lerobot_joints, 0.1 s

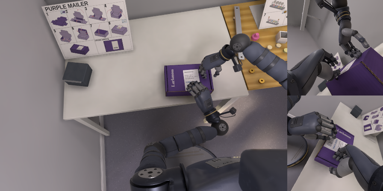R joints 54 30 -58 85 80 -80 -36, 517 -104 908, -16 -16 -97, 14 97 -18, 30, tips 15 24 124, 21 70 125, 4 69 125, -12 70 122, -28 73 109. L joints 19 2 -78 87 -81 -99 83, 466 -12 917, 80 40 -46, -46 -9 -88, 19, tips 15 -30 124, 21 -64 126, 4 -64 125, -13 -64 122, -28 -63 109. Torso joints 750. Base. Camera 137 198 1772, 35 4 -94, -11 -99 -8
{"right_j1.pos": 53.8, "right_j2.pos": 30.3, "right_j3.pos": -57.9, "right_j4.pos": 84.7, "right_j5.pos": 79.7, "right_j6.pos": -80.4, "right_j7.pos": -35.9, "right_grip.pos": 32, "right_thumb_x.pos": 15.2, "right_thumb_y.pos": 23.9, "right_thumb_z.pos": 124.5, "right_index_x.pos": 20.9, "right_index_y.pos": 70.0, "right_index_z.pos": 125.2, "right_middle_x.pos": 4.2, "right_middle_y.pos": 68.8, "right_middle_z.pos": 125.1, "right_ring_x.pos": -11.9, "right_ring_y.pos": 70.0, "right_ring_z.pos": 121.8, "right_little_x.pos": -27.8, "right_little_y.pos": 72.9, "right_little_z.pos": 109.1, "left_j1.pos": 18.9, "left_j2.pos": 1.8, "left_j3.pos": -77.8, "left_j4.pos": 86.6, "left_j5.pos": -80.8, "left_j6.pos": -98.8, "left_j7.pos": 82.8, "left_grip.pos": 20, "left_thumb_x.pos": 15.1, "left_thumb_y.pos": -30.0, "left_thumb_z.pos": 124.5, "left_index_x.pos": 20.8, "left_index_y.pos": -63.7, "left_index_z.pos": 125.7, "left_middle_x.pos": 3.8, "left_middle_y.pos": -64.0, "left_middle_z.pos": 125.2, "left_ring_x.pos": -12.6, "left_ring_y.pos": -63.6, "left_ring_z.pos": 121.7, "left_little_x.pos": -27.7, "left_little_y.pos": -62.9, "left_little_z.pos": 109.3, "t1.pos": 750.1, "forward.pos": 0.0, "left.pos": 0.0, "turn_left.pos": 0.0}

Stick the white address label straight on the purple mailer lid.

{"right_j1.pos": 53.7, "right_j2.pos": 30.2, "right_j3.pos": -58.2, "right_j4.pos": 84.1, "right_j5.pos": 79.6, "right_j6.pos": -80.6, "right_j7.pos": -36.1, "right_grip.pos": 33, "right_thumb_x.pos": 15.4, "right_thumb_y.pos": 24.2, "right_thumb_z.pos": 124.4, "right_index_x.pos": 20.7, "right_index_y.pos": 70.7, "right_index_z.pos": 125.7, "right_middle_x.pos": 3.3, "right_middle_y.pos": 71.9, "right_middle_z.pos": 126.0, "right_ring_x.pos": -12.9, "right_ring_y.pos": 71.1, "right_ring_z.pos": 121.8, "right_little_x.pos": -27.9, "right_little_y.pos": 72.8, "right_little_z.pos": 109.1, "left_j1.pos": 18.0, "left_j2.pos": 5.2, "left_j3.pos": -75.3, "left_j4.pos": 95.0, "left_j5.pos": -74.2, "left_j6.pos": -92.5, "left_j7.pos": 79.1, "left_grip.pos": 21, "left_thumb_x.pos": 15.2, "left_thumb_y.pos": -29.7, "left_thumb_z.pos": 124.4, "left_index_x.pos": 20.8, "left_index_y.pos": -64.0, "left_index_z.pos": 126.1, "left_middle_x.pos": 3.8, "left_middle_y.pos": -64.8, "left_middle_z.pos": 125.3, "left_ring_x.pos": -12.6, "left_ring_y.pos": -64.5, "left_ring_z.pos": 121.5, "left_little_x.pos": -27.9, "left_little_y.pos": -67.6, "left_little_z.pos": 109.3, "t1.pos": 749.4, "forward.pos": -0.1, "left.pos": 0.0, "turn_left.pos": 0.0}
